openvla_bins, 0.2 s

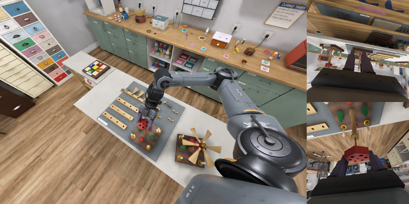R -57 127 596, -33 85 42, 85 46 -27, 63. L -223 546 518, 40 -23 88, -85 -45 27, 20. Base. Camera 863, 0 -51 -86

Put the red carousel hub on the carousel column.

128 130 131 128 128 128 144 128 128 128 128 128 128 55 128 128 128
